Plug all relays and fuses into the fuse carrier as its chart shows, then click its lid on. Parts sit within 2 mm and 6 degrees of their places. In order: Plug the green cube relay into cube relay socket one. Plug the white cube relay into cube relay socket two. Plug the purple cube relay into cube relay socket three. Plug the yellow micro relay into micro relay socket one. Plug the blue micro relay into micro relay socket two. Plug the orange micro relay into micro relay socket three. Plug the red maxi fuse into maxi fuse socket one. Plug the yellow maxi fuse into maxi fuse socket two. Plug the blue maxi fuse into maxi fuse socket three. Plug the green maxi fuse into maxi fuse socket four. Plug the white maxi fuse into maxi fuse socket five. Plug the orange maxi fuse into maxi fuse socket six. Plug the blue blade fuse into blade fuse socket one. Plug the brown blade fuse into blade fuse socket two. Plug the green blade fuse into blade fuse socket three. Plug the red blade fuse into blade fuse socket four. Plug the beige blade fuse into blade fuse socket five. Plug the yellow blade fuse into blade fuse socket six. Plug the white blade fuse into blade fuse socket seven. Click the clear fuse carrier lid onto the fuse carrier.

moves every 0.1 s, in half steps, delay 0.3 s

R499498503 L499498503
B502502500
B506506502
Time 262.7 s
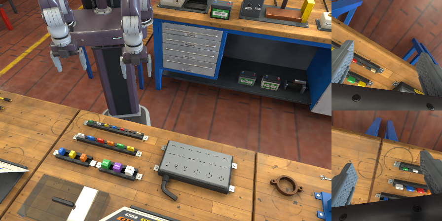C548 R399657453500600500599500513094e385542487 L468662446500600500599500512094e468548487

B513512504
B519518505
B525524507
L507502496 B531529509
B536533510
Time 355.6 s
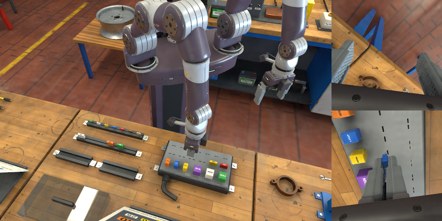C548 R527691367499600500529501596008e511568387 L600662409500600500596500529094e582544440

R511500499
hold
hold
hold
R498500501
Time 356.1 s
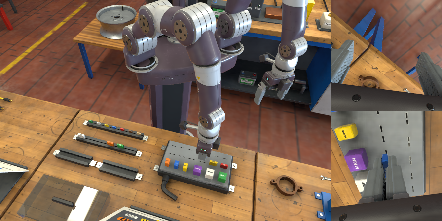C548 R535692365500600500529500596008e516572387 L600662409500600500596500529094e582544440

R500504500
R500508500
R501508502
R501506502
R500506500
R502508499
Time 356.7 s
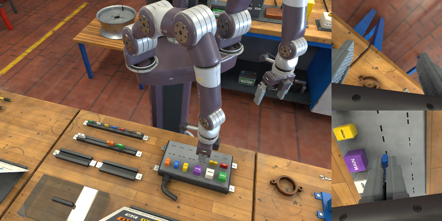C548 R535693365500600500529500596008e517573387 L600662409500600500596500529094e582544440

R503508501
R501506502
R498506501
R498510501
R498512501
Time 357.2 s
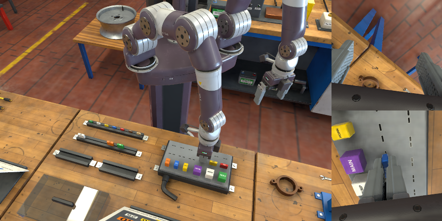C548 R536696364500600500529500596008e518575386 L600662409500600500596500529094e582544440

R498512501
R498512501
R498516501
R498518501
R498518501
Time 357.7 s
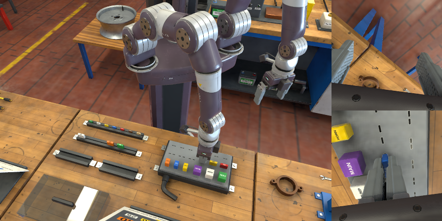C548 R536697364500600500529500596008e518576386 L600662409500600500596500529094e582544440

hold
hold
R498504501
R498498501500500500514
hold
R498496501
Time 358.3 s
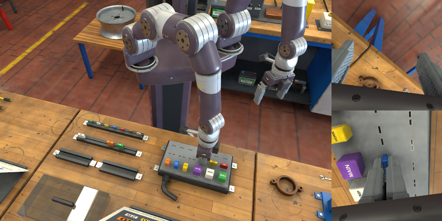C548 R536698364500600499529501596008e518578385 L600661410500600500596500529094e582544440

hold
hold
R497488502
R490478503
R468474508
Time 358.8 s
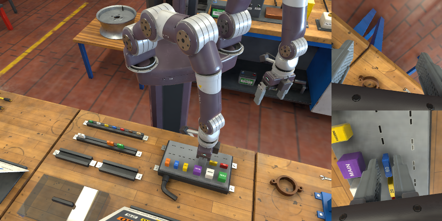C548 R536698364500600499529501596022e518577385 L600661409500600500596500529094e582544440

R442476516500500500506
R417486523
R398494527
R392500528
R392502528
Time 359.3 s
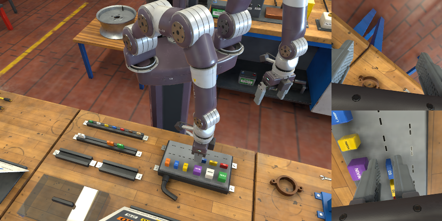C548 R530693366500600499528501596028e514572386 L600662409500600500596500529094e582544440

R392502528
R393502530e426496470 Le498500501
R393502530e417500470 Le497500502
R394502524
R393504530501500502500
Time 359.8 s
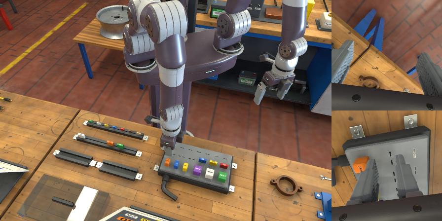C548 R502693372500600499528501596028e497568382 L600662409500600500596500529094e582544440

R395504529
R399504528
R406502525
R422502520
R438502516
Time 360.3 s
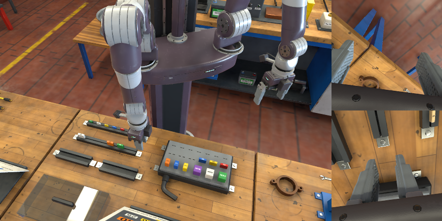C548 R473694380501600500528500596028e471568378 L600661409500600500596500529094e582545440

R458500512
R474500507
R489500504
hold
hold
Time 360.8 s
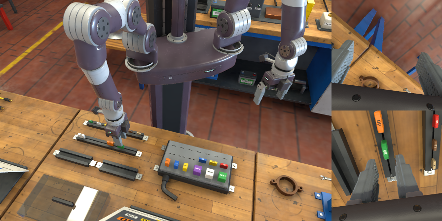C548 R454695384501600500528500596028e452569382 L600661409500600500596500529094e582545440

hold
hold
R498510501500500500497
R501524502
R501534502500500500494
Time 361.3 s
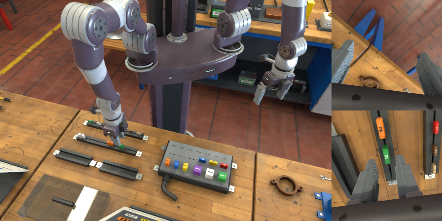C548 R453695384500600500528500596028e451569383 L600661409500600500596500529094e582545440

R501538502500500500495
R501532502
R501520502
hold
R501500502
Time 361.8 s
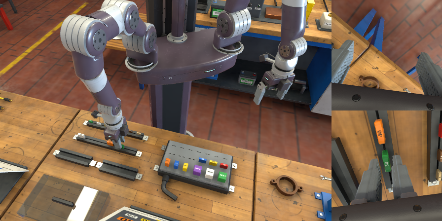C548 R453703384501600501528499596020e449578378 L600661409500600500596500529094e582545440

R501498502498500501480
hold
hold
hold
R499496503
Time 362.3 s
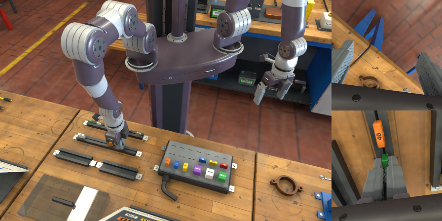C548 R453705384500600500528500596008e449579378 L600661409500600500596500529094e582545440

R499486503
R501474502
R506456499
R514440497
R531442494
R551452490
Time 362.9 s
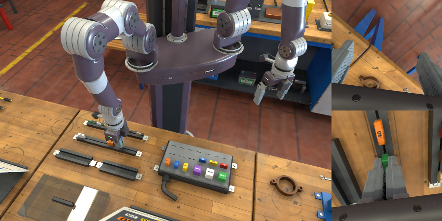C548 R453700384500600500528500596008e450574380 L600661409500600500596500529094e582545440

R575466483
R594478480
R601490476
R606498476
R608502477
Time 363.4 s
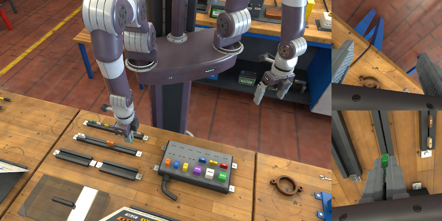C548 R466689381499600500528500596008e464563383 L600661409500600500596500529094e582545440

R606502476
R606504476
R606508476
R603510475
R598510475
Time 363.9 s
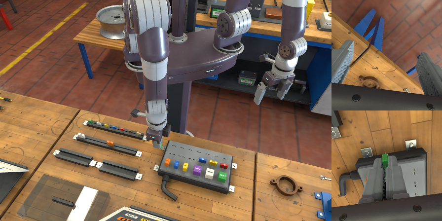C548 R498689374500600500529500596008e494563383 L600662409500600500596500529094e582545440

R582510482
R564508487
R544506492
R525502495
R511500499
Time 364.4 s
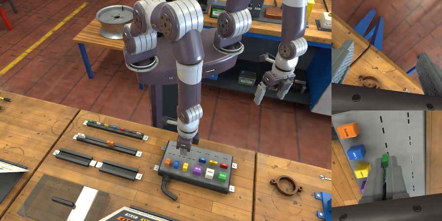C548 R520691369499600500528500596008e508567385 L600662409500600500596500529094e582544440

hold
hold
hold
R500502500
R502506499
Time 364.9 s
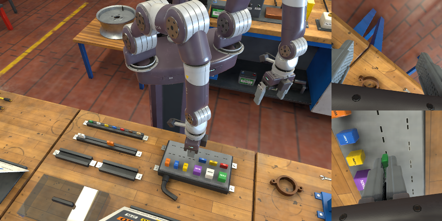C548 R525692368500600500528500596008e512569385 L600662409500600500596500529094e582544440

R503508501
R503508501
R503508501
R503508501
R503510501
R500508500
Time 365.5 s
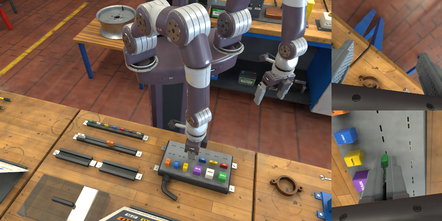C548 R526694367500600500528500596008e513571385 L600662409500600500596500529094e582544440

R498508501
R498510501
R498512501
R498512501
R498514501
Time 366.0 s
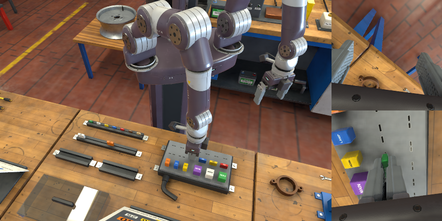C548 R526696367500600500528500596008e514573384 L600661409500600500596500529094e582544440

R498516501
R498518501
hold
hold
R498504501
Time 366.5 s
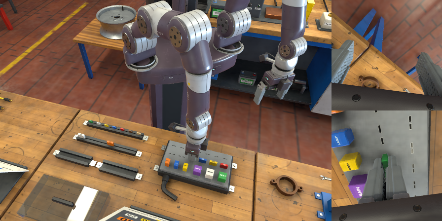C548 R526698367500600500528500596008e514575383 L600662409500600500596500529094e582545440

R498500501500500500514
R498498501
hold
hold
R499496503
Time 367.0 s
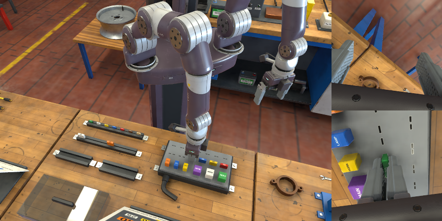C548 R526698367500600500528500596022e514575383 L600662409500600500596500529094e582545440

R497488502
R490478503
R466474509
R442476516500500500506
R418484525
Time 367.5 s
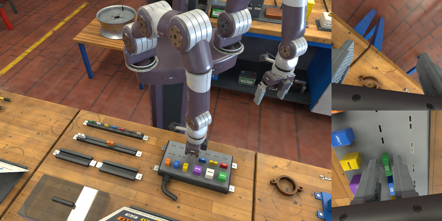C548 R526696367500600500528500596022e513573384 L600662409500600500596500529094e582544440

R401492527
R393498530
R391502531
R394502531
R393500530
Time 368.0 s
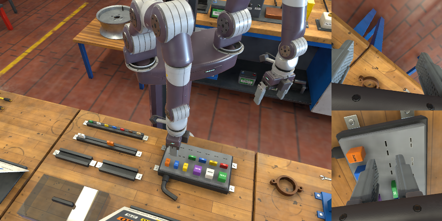C548 R506693372500600499528501596028e503567383 L600662409500600500596500529094e582544440

R393500530
R394502531
R394502531
R393502530
R393502530
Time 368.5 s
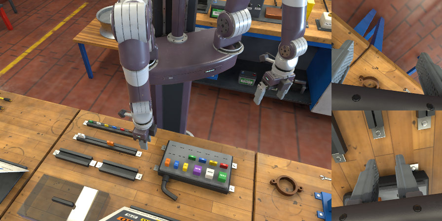C548 R478693380501600500528500596028e479567380 L600661409500600500596500529094e582545440

R394502531
R394502531
R393502530
R395502529
R396502528
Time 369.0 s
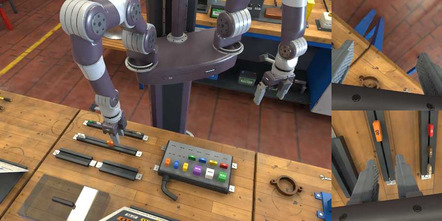C548 R449694387501600500528500596028e450568386 L600661409500600500596500529094e582545440

R400502526
R403500524
R417498519e464506543
R433496514e482506537 Le499500498
R455496509e489504526
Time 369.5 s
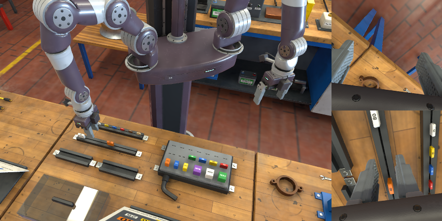C548 R422696395500600500528500596028e428569399 L600661409500600500596500529094e582545440

R475498509
R491500505
hold
hold
hold
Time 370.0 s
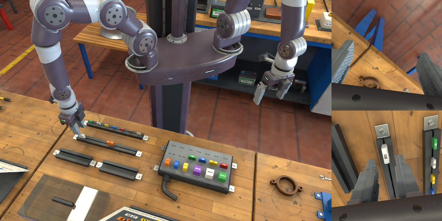C548 R409695398501600499528500596028e421571407 L600661409500600500596500529094e582545440

hold
hold
R503498501
hold
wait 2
R503510501500500500497
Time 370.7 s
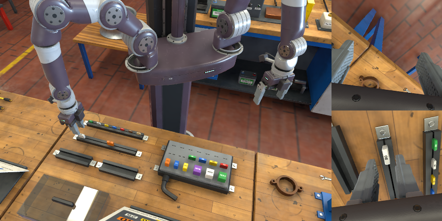C548 R409695397500600500528500596028e421571407 L599661409500600500596500529094e582545440

R503524501500500500493
R503536501
R500538500
R500530500
R501518502
R504508503
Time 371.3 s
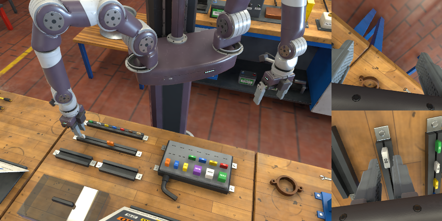C548 R409700397501600500528500596021e419575405 L600661409500600500596500529094e582545440

hold
hold
R500498500500500500479
hold
R501498502
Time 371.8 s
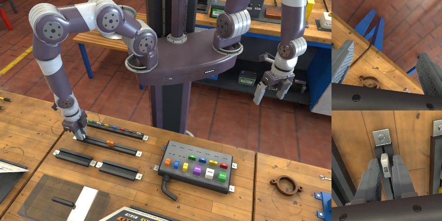C548 R409705397500600500528500596021e418580404 L600661409500600500596500529094e582545440

hold
hold
hold
R501496502
R501486502
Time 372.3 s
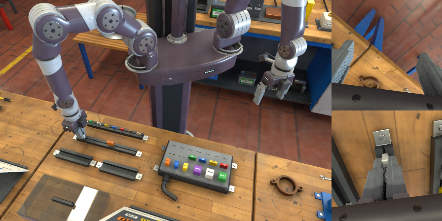C548 R409705397501600500528500596008e418580404 L599661409500600500596500529094e582545440

R502472499
R506454499
R515442498
R533442493
R552452487
R574466482
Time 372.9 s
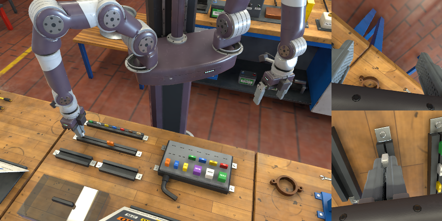C548 R409700397500600500528500596008e420575405 L599661409500600500596500529094e582545440

R592478476
R603488475
R606494473e569492451 Le498500501
R608496472e577494448
R608496468e587496454
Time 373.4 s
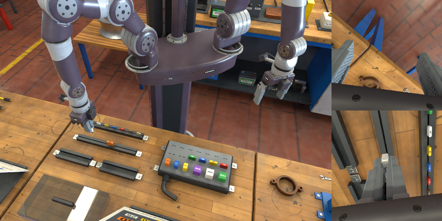C548 R425689393500600500528500596008e433563401 L600661409500600500596500529094e582545440

R609500474e589500455
R610500476499500498500e593500462
R609500474e597500469
R607500475e599502480
R607500475e596502488
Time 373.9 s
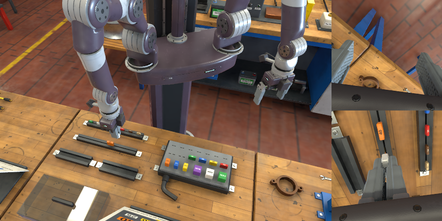C548 R454688386499600500528500596008e455562389 L600661409500600500596500529094e582545440

R607502475e595504493
R606506476e593508490 Le500500500
R605508474
R600512474
R595512473
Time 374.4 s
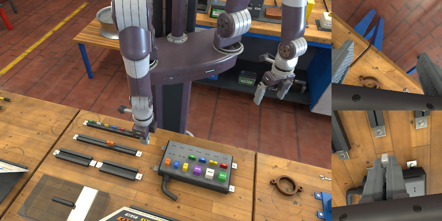C548 R483688378500600500529500596008e482562384 L600661409500600500596500529094e582545440

R581508478
R565506485
R543504490
R527504494
hold
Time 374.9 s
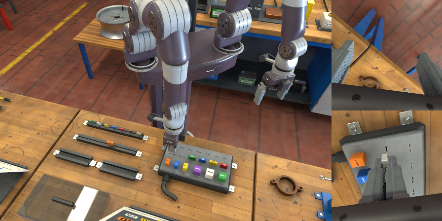C548 R509691372500600500529500596008e502566384 L600662409500600500596500529094e582545440

R503500501
hold
hold
hold
R498498501
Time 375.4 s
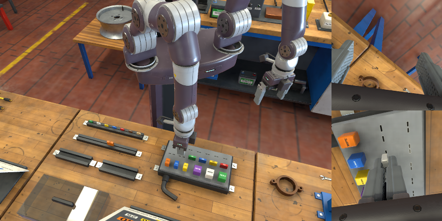C548 R515692370500600500528500596008e507568384 L600662409500600500596500529094e582545440

R497498502
hold
R497500502
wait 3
R501502502
R503506501
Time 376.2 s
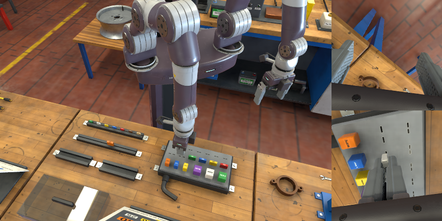C548 R515692370500600500529500596008e506568384 L600662409500600500596500529094e582545440

R504508500
R503510498
R502510499
R503508501
R501508502
R499508503
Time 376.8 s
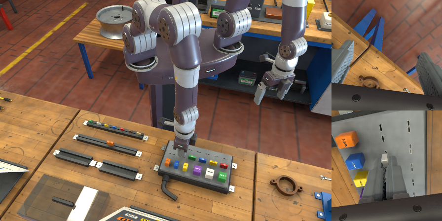C548 R516694370500600500528500596008e507570383 L600662409500600500596500529094e582545440

R497508502
R498510501
R498512501
R498512501
R498514501
